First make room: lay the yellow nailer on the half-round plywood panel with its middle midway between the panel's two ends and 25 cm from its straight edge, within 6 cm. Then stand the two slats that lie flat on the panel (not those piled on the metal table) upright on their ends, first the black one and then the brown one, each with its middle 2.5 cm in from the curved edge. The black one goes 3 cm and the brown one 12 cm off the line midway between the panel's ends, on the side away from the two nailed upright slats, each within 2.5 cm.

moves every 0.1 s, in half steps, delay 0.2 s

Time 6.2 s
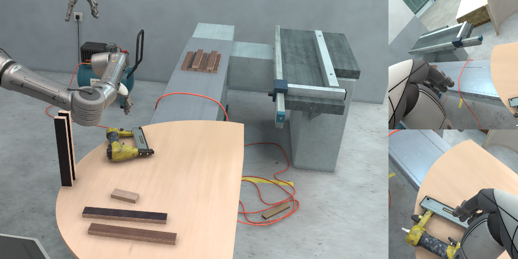C529 R425721695462591515590533527104t509490633i525612635m507613635r489613631e425667593 L394637729500600500421500439104t509510633i525388635m506387635r489387631e320602780

R466550533491500486500e517460584
R476544521492500483500e512456579
R486538511492500483500e507456574
R495532503492498481500e504452571
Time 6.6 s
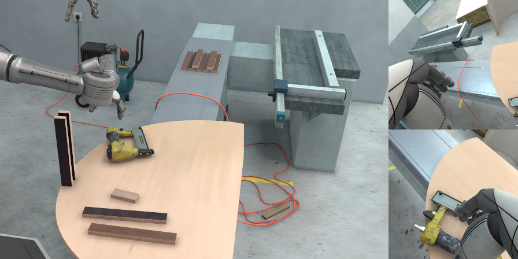C529 R417734705470595509593527525104t509490633i525612635m507613635r489613631e430660612 L394637728500600500421500439104t509510633i525388635m506387635r489387631e320602780

R504526499494498481500e501450565
R511520496494500483500e499456555
R514514491495500485500e496458550
R518510490495500485500e497466544
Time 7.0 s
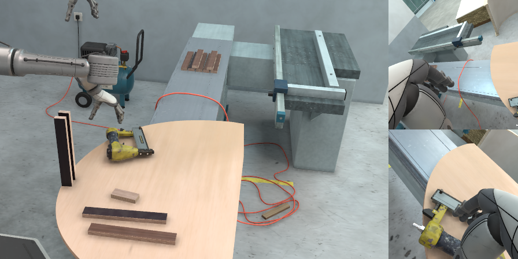C529 R416742707483598504596515525104t509490633i525612635m507613635r489613631e431649626 L394637728500600500420500439104t509510633i525388635m506387635r489387631e320602780

R518506490495500485500e492470538
R518504488497500486500e494472532 Le500504502
R514498491498498490500e495476524
R511496494499500494500e496482519
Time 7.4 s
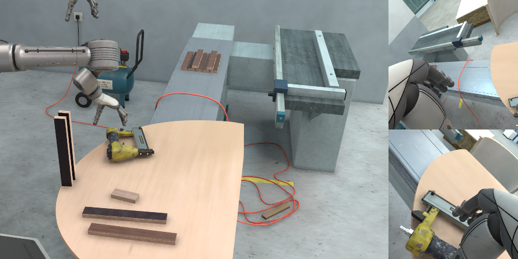C529 R421745705494600501597505524104t509490633i525612635m507613635r489613631e430641635 L394637728500600500420500439104t509510633i525388635m506387635r489387631e320603779

R505502495499500496500e498496511
hold
hold
hold
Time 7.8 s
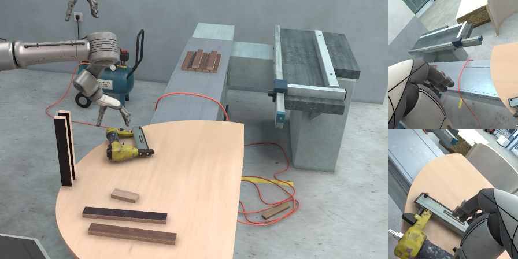C529 R425745703500600501597500525104t509490633i525612635m507613635r489613631e429637638 L394637729500600500421500439104t509510633i525388635m506387635r489387631e320602780

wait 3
R496496499
hold
R496496499
hold
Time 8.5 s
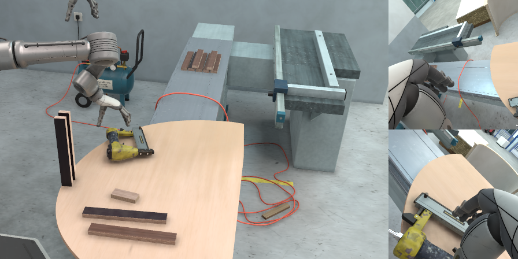C529 R424745703500600500597500525104t509490633i525612635m507613635r489613631e429637639 L394637728500600500420500439104t509510633i525388635m506387635r489387631e320602780

hold
R496512499t500501500i500499500m500499500r500499500
R498530498t501504501i500496501m500496500r500496500
R498556498t501507500i500493500m500493500r500493500
R498574500500500498500t501509500i500491500m500490500r500491500
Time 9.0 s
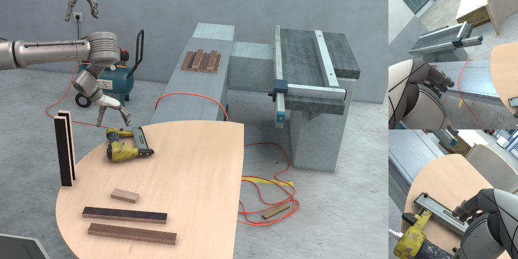C529 R424746703500600500597500525104t509490633i525612635m507612635r489613631e429638639 L394637728500600500420500439104t509510633i525388635m506387635r489387631e320602780

R498576498t502509500i500491500m500490500r500490500
R498564498t502510500i500491500m500489500r500489500
R496544499500498500500t502510500i500490500m500490500r500489500
R498526498t502511500i500489500m500489500r500490500
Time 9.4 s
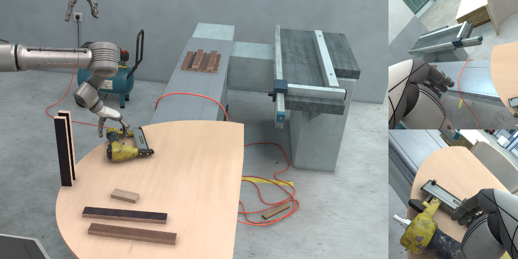C529 R424759703500600500597500525087t510499634i525602635m506603635r489604631e428649642 L394637728500600500420500439104t509510633i525388635m506387635r489387631e320602780

R498510498t502510500i500489500m500489500r500490500
Rt502510500i500490500m500489500r500490500
Rt502510501i500490500m500490500r500489500
Rt500502500i500495500m500495500r500495500
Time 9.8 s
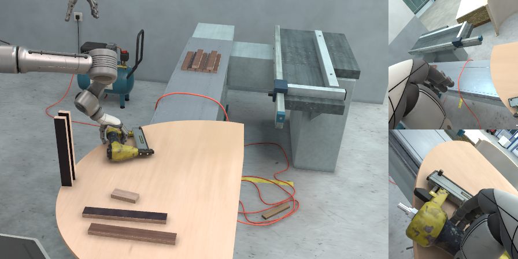C529 R424768703500600500597500526061t512512634i525589636m506589635r489590631e427654643 L394637728500600500420500439104t509510633i525388635m506387635r489387631e320602780

Rt500502500i500494500m500495500r500495500
Rt501503500i500494500m500495500r500495500
Ri500499500m500495500r500495500
Rt501504500m500501500r500501500
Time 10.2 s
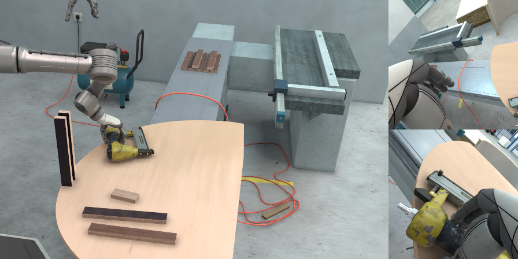C529 R424768703500600500597500526041t514521634i525578636m506578635r489579631e427654643 L394637729500600500420500439104t509510633i525388635m506387635r489387631e320602780

Rt501516496i499490497m500496498r500497499
Rt503532490i498480494m500490496r500495499
Rt505542483i498473491m500485495r500492498
Rt504539484r500492498
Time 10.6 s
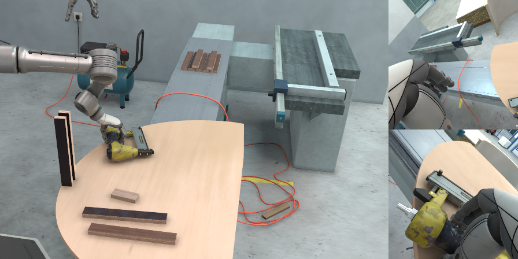C529 R424768703500600500597500526034t514525634i525575635m506576635r489577631e427654643 L394637728500600500420500439104t509510633i525388635m506387635r489387631e320602780

Rt503536485i497476492m499487496r500491498
Rt501525489i497478492r500496500
Rt500525489i497477492m500496499r500497500
Rt500526489m500496499r500496499
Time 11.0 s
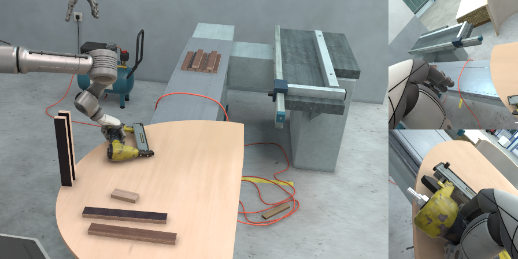C529 R424768703500600500597500525007t517541630i524566633m506562631r489569630e427655643 L394637729500600500420500439104t509510633i525388635m506387635r489387631e320602780

R498492498t500527488
R502482498t500528488r500496499
R504468497t500528488
R505446497t499528488
R509430496t499527488r500495498
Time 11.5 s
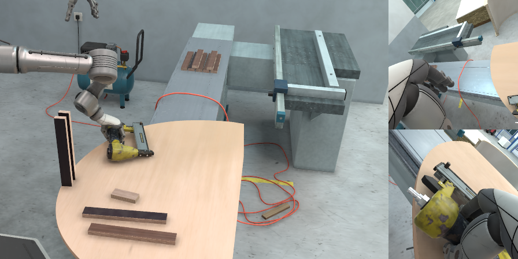C529 R424767703500600500597500526007t517540631i524566633m506561632r489568630e427654643 L394637729500600500420500439104t509510633i525388635m506387635r489387631e320602780

R517412494t498526488r500494498 L494498499
R523408491t498524489i499481493r500493497
R529410490t497525489i499483494m500496499r500491497e502432471
R534418487t497523491i499488497e500438469
